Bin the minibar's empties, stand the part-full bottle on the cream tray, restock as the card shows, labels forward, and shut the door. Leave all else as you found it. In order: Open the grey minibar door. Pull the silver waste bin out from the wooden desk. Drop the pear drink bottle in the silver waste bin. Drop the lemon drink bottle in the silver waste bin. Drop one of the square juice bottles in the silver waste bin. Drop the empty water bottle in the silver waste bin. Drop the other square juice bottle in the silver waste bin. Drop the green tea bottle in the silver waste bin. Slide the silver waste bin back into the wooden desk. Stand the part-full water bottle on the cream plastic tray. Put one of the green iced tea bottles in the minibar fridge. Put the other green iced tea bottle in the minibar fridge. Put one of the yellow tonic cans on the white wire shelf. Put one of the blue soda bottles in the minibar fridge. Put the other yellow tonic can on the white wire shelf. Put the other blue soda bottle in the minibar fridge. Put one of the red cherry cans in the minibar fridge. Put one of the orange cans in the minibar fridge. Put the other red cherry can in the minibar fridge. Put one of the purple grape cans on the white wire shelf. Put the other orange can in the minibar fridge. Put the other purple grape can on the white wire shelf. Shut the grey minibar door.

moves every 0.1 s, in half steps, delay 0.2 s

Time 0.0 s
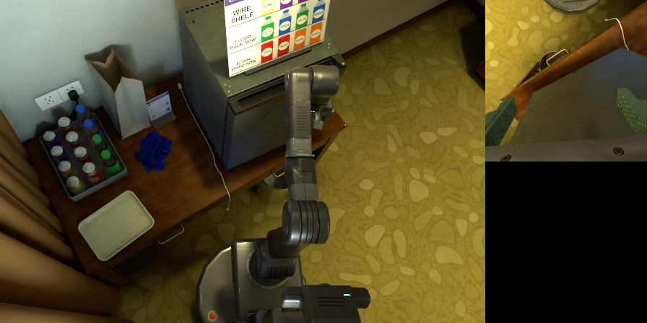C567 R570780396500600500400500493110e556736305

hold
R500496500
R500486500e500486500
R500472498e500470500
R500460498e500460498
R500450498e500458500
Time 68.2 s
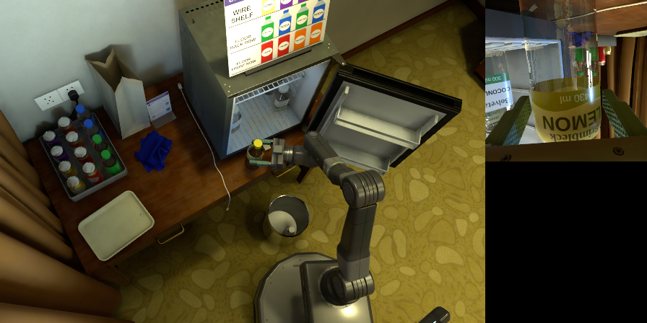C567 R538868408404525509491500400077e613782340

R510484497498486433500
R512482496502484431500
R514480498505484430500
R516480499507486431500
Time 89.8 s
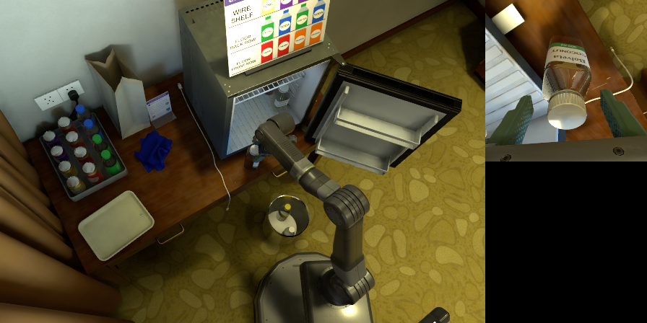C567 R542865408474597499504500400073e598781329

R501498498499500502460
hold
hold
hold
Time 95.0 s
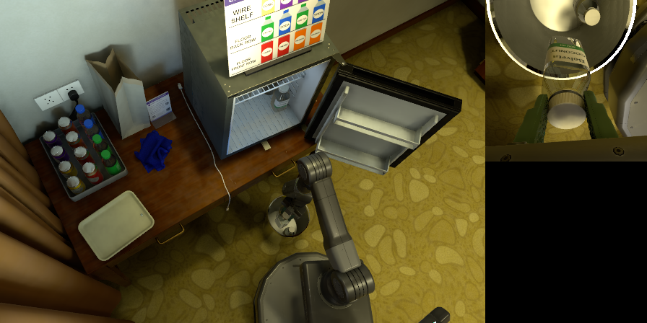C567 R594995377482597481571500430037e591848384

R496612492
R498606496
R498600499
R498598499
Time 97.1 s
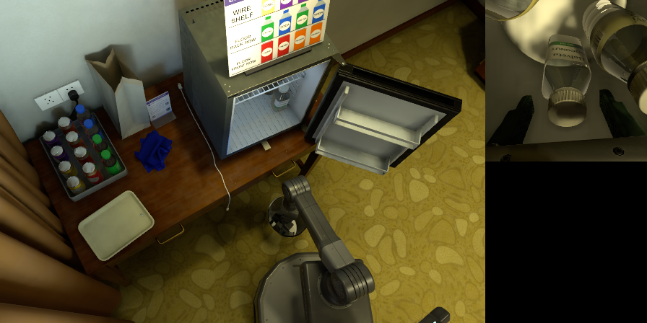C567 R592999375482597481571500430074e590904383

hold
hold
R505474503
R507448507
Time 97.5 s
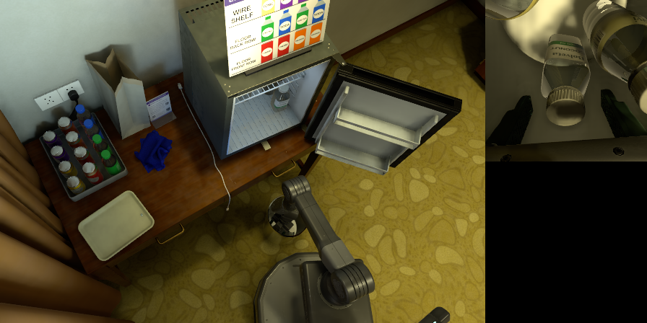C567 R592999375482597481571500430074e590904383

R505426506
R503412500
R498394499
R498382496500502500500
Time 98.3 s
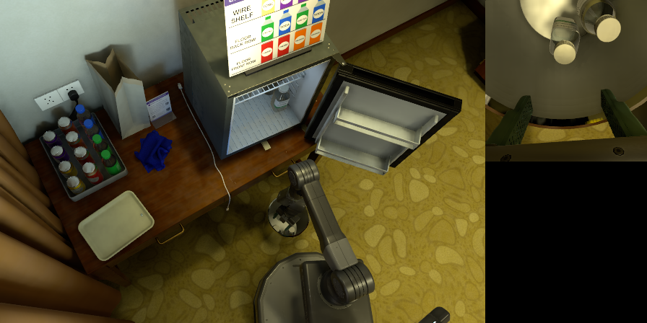C567 R592999375480596481570500428074e591863387

R496364509481536523500
R495364511480540528500
R493362510484544530500
R489362505487544530500
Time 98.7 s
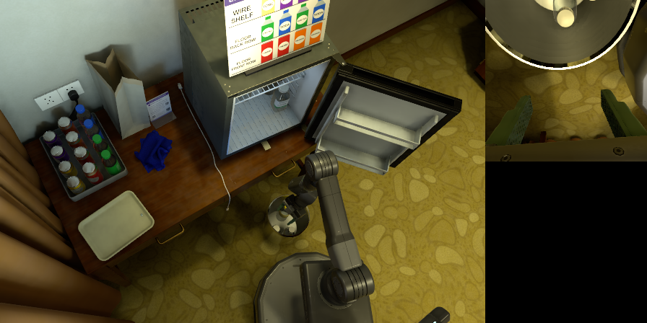C567 R591984377460589478549501413074e605838385

R487362501489544529500
R484362499490544528500
R482362495493546527500
R479362492496546527500
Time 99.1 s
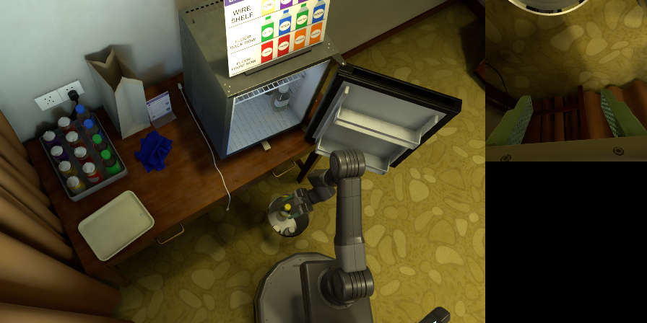C567 R589954378437577489518501402074e619815376

R477362501500546527500
R474364513502546528500
R471366531505544528500
R468370549508542527500
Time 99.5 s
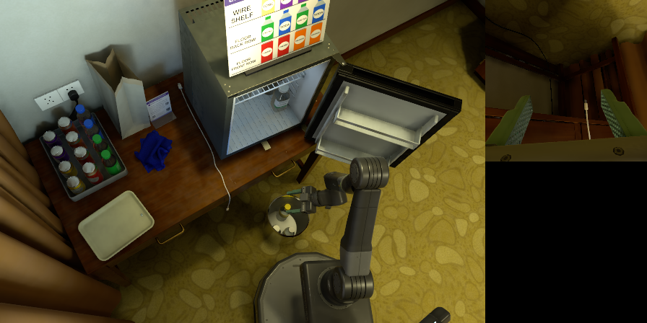C567 R584925378424564513483500401074e627793358

R464376565509540529500
R463384577510536527500
R464392587512534525500
R465396592514532525500
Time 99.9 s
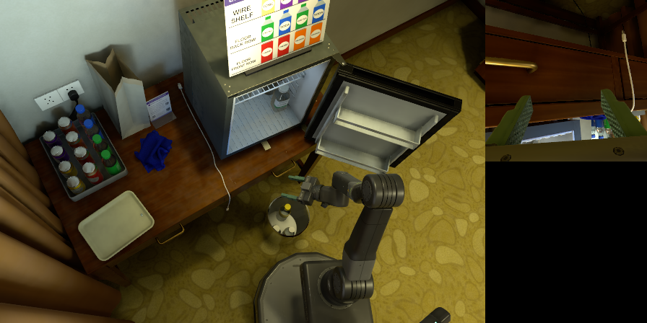C567 R576898391421547540455500411074e627780339

R467400596516532523500
R466400598517530521500
R466400598518530520500
R468406597518530520500
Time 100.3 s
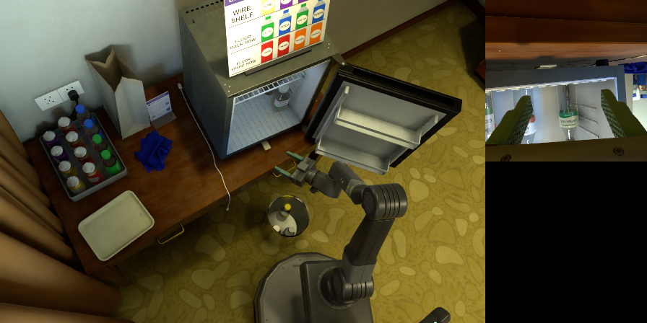C567 R569876412427529562435500424074e624777332

R466420598516526516500
R461438597514520512500
R455462595510512507500
R452484596505506503500
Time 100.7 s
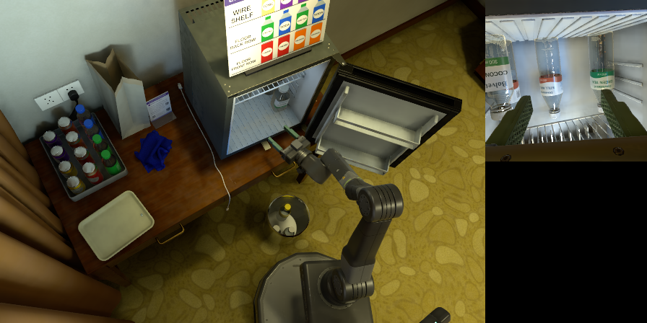C567 R561859433438513577422499437074e620778333

R451496595
R450500592
R450500589
R452502586
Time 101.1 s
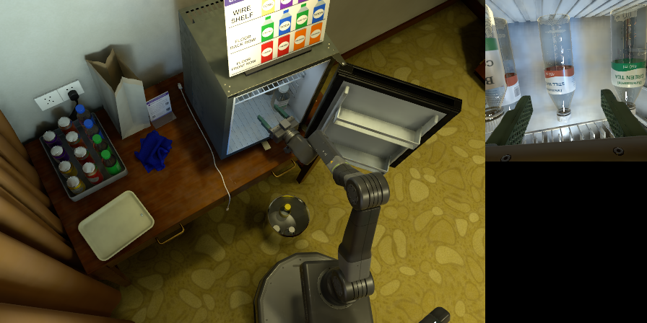C567 R550857454439510579421499439074e614785345

R462502571
R474502550
R487500525
R497500508
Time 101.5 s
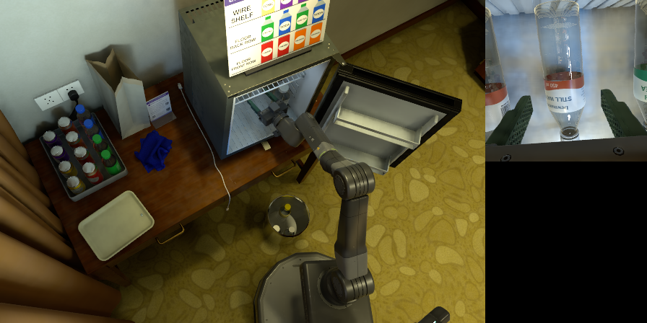C567 R542857469439510579421499439074e609793354

hold
R501500498
hold
hold
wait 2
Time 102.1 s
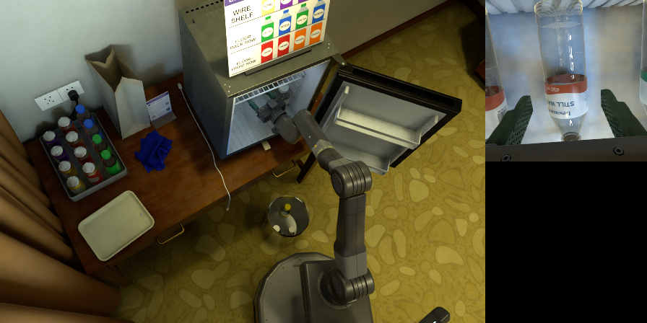C567 R541857470439510579421499439074e609794355

hold
R487502515
R472504537
R463506550
R463504552
R466502545
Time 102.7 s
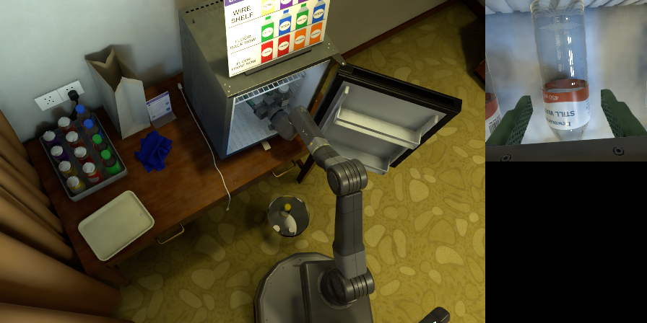C567 R536858477439510579421499439074e605799360

R474502533
R489498516
R499498504
hold
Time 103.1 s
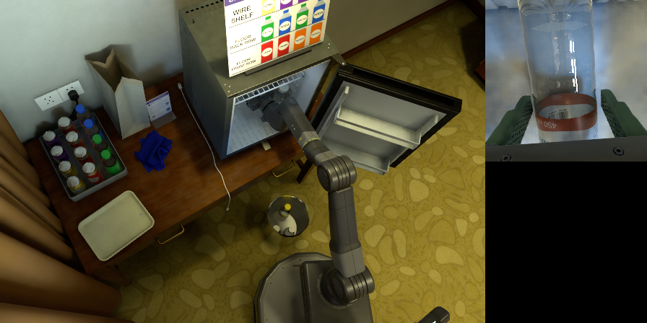C567 R530859485439510579421499439074e601805364

R501498498
hold
R501498498500500500483
hold
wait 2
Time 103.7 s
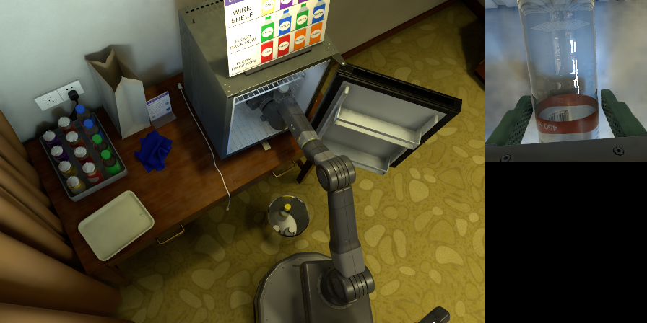C567 R530859485440510579421500439062e601805364

hold
hold
R511494484
R523490467
R531490446
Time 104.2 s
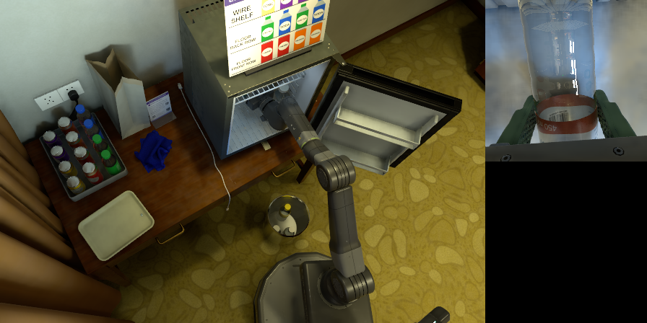C567 R530859485439510579421499439059e601804363

R533496425
R534498409
R533498401
R532498398
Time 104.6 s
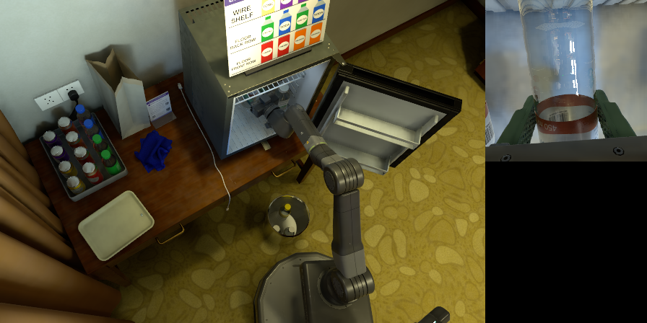C567 R537858472440510579420499439059e607795355

R534498396
R534498396
R532498395
R529496396500496500500
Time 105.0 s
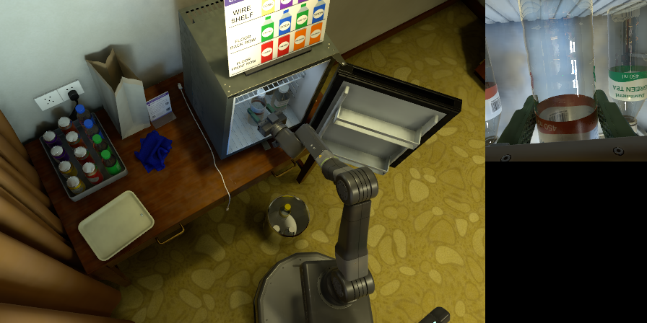C567 R544858450440510579420500440059e612784343

R521490397500490500500
R502476406500472500500
R484464415501454498500
R472474432500444497500
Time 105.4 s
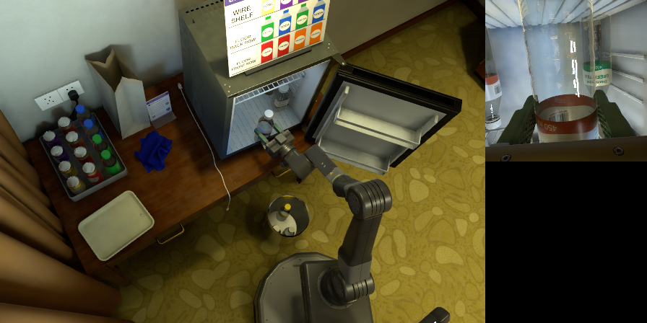C567 R549856428436510576424500435059e617777330

R466500444498438499500
R464544453498434499500
R470576459500436500500
R481580472499452502500
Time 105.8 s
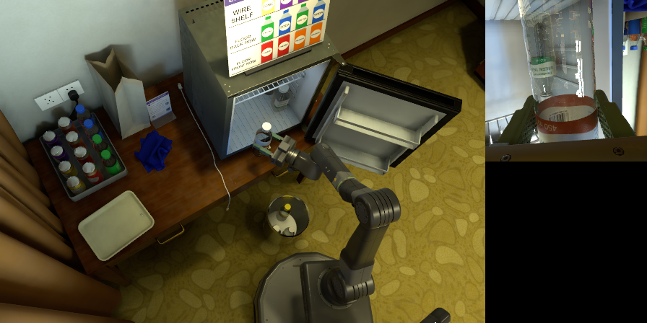C567 R542854414410511543457500410059e617778333

R491566481499470502500
R495544489
R499526494500496500500
R500510497
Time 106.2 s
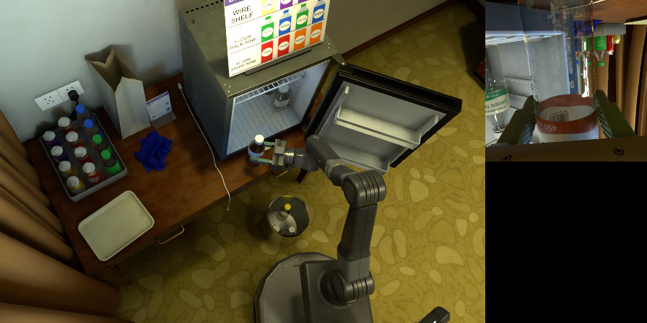C567 R539869409402510514486500401059e614787348

R501502498
hold
hold
R501498498500500500518
hold
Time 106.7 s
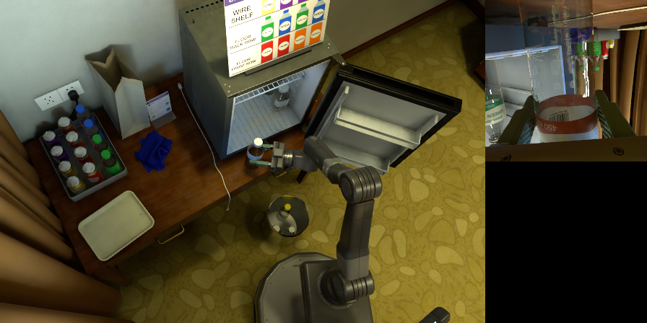C567 R538872408401510513486500401059e613788349

hold
hold
hold
hold
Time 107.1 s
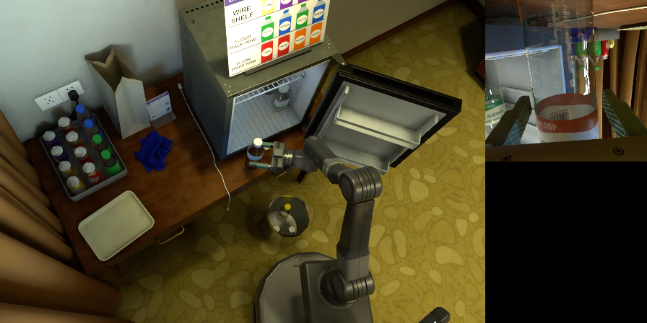C567 R538872408401510513486500401077e613788349

hold
hold
R501494498500496486500
R502490497497492469500
R502484494496488453500
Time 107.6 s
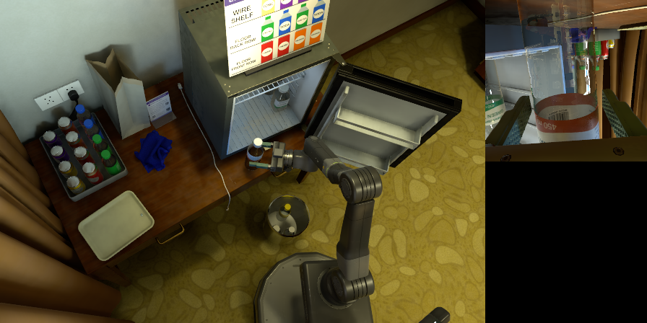C567 R538872408402514512488500401077e613787347

R503482495495486441500
R507476497497486434500
R511474498500486434500
R511474498501486432500
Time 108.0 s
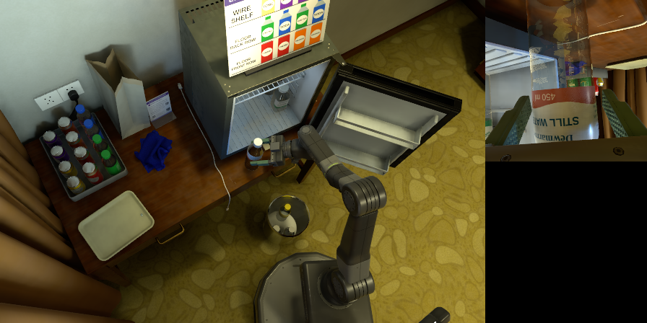C567 R539868408415552502498500400077e611780334

R513474499502484431500
R513472499505484430500
R516472499508484430500
R516470499511482432500
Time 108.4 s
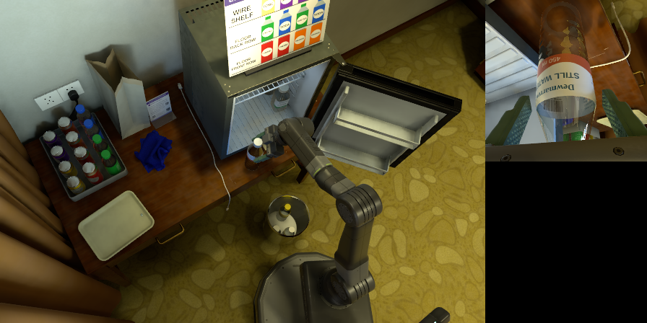C567 R542862408451587495509500400077e604779329

R516468499512478435500
R513468499513474436500
R508468499515468440500
R501470498517462448500
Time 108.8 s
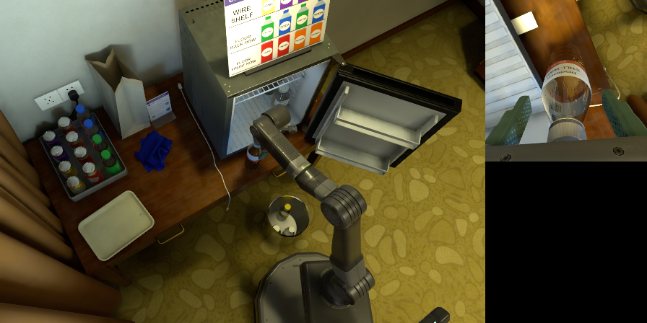C567 R545855408498600500525501403077e593783329

R498474499518462457500
R498478499515470469500
R501486498509478480500
R501494498505488489500
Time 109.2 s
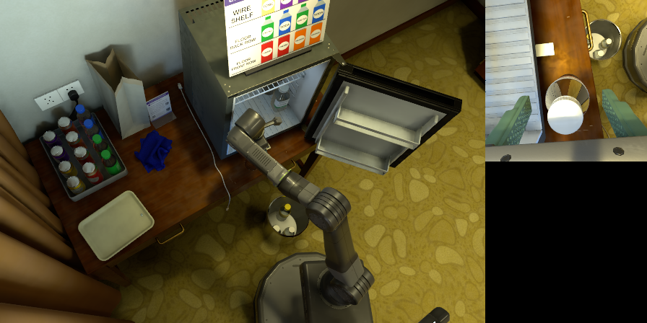C567 R544849409528595516549501413077e585785327

R501498498
hold
hold
hold
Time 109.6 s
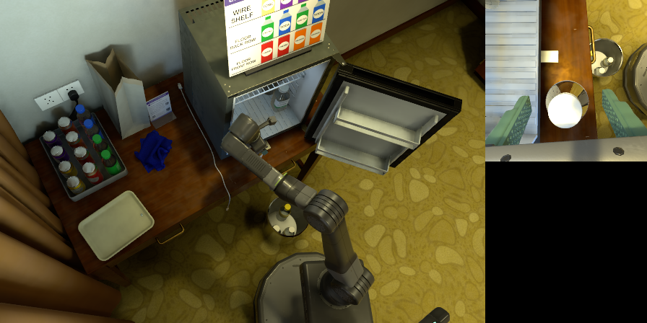C567 R544849409532593520554500416077e584786326

hold
hold
R504498498
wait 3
R503498500500500500460
R503498500500500500460
R501498498500500500460
hold
R502498497500500500460
R504498498502500501475
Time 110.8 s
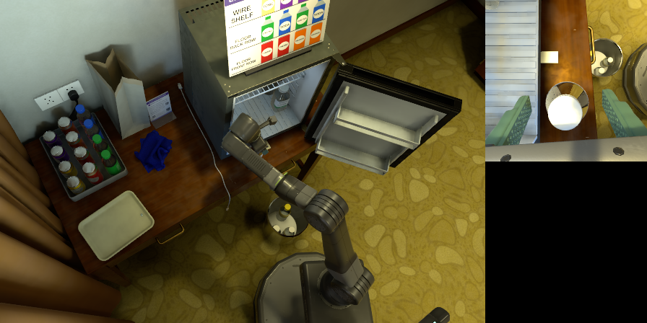C567 R544849409532593520554500416062e584786327

hold
R501498498500500500500
R501498498
hold
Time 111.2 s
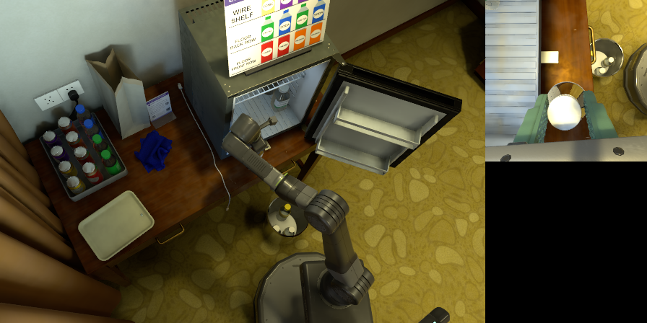C567 R544848409531593520553500416031e584785326

hold
hold
R501472498
R508448496
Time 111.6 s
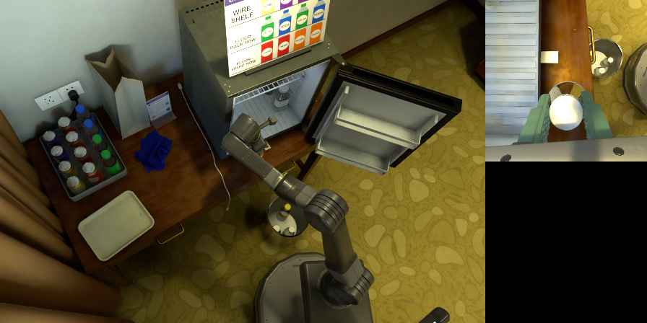C567 R544848409532593520554500416031e584785326

R528448488
R555464477500496500500
R587478463499494502500
R608486454499492502500
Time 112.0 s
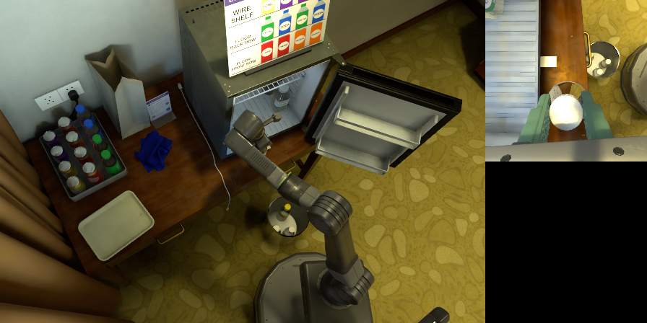C567 R550839406531593520555500416031e590782323

R620496450
R622512451500496500500
R613544457500500500500
R600572465500504500500
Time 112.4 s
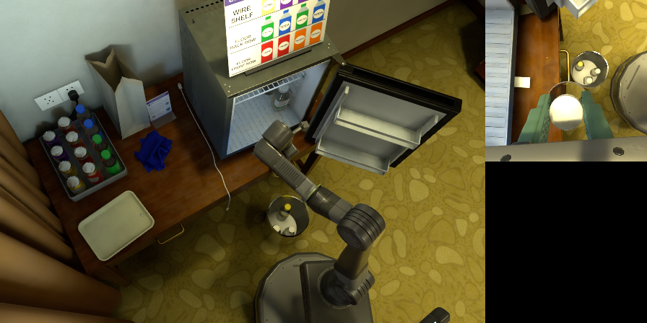C567 R575839396529593522558500419031e609771309

R582598477498510499500
R568612484500514500500
R553622491500516500500
R543624494500516500500
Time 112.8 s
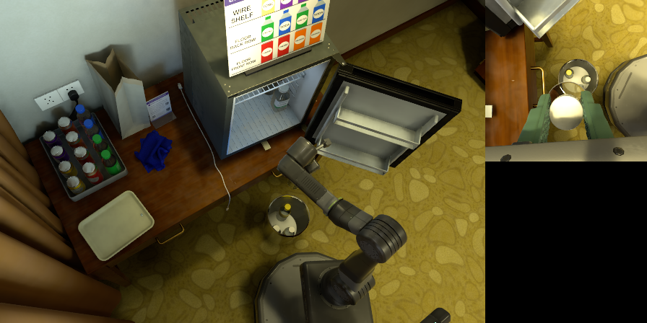C567 R593859391531593519553500415031e616769305

R538626498500518500500
R537628496500518500500
R537628496500516500500
R537626496501516498500
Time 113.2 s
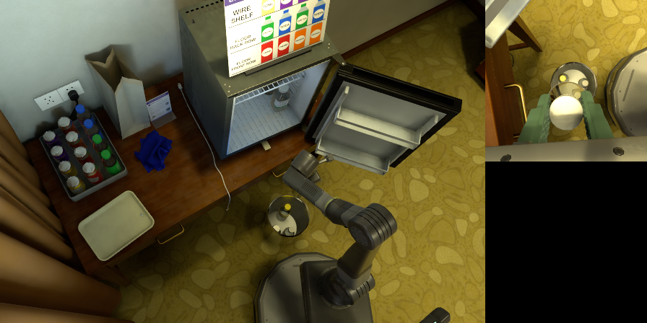C567 R602887390533593515541500409031e609773317

R537626496501518498500
R537628496500518500500
R537628496500516500500
R537626496502516501500
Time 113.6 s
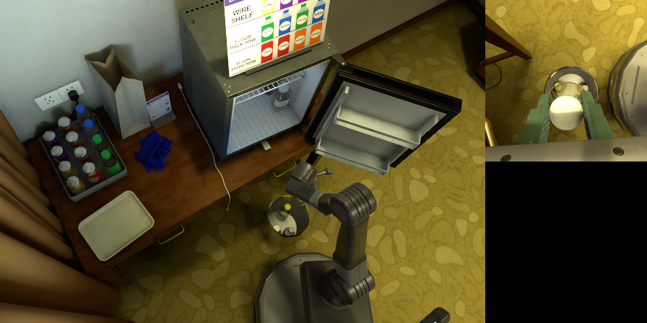C567 R610916389536593510529500404031e601784336

R532624496502516501500
R528624498500514500500
R518620498500508500500
R507610497
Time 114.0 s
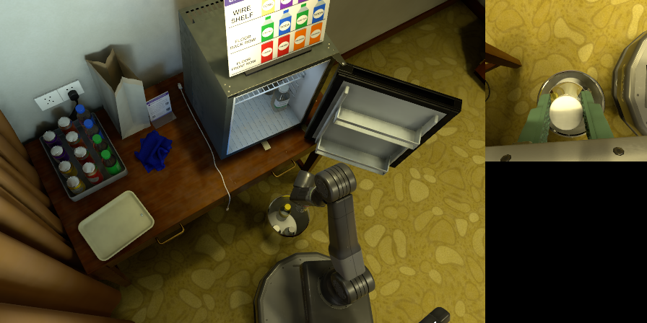C567 R617943389537593506517500401031e596802359

R501584498
R501556498
R501526498
R500508500
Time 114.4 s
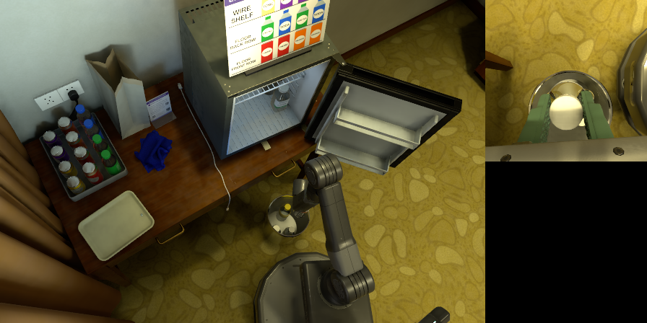C567 R618963389537593506516500401031e594819372

hold
hold
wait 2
R500498500
hold
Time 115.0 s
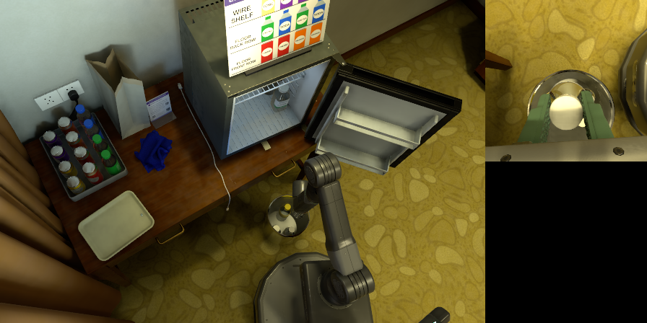C567 R618964389537593506516500401031e594820373

R500498500
hold
hold
R506524499
R510552500
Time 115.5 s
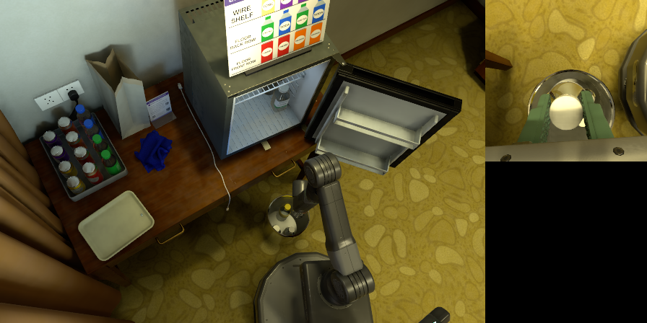C567 R618964389537593506516500401031e594820372

R513582502
R513602502
R513616502
R513618502
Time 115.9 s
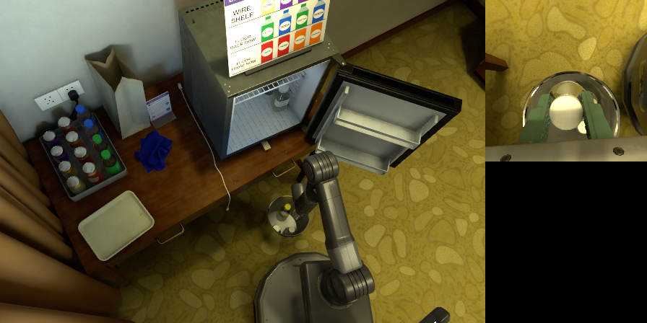C567 R620981389537593506516500401031e597836382

R509614501
R504606501
R503600500
R500598500
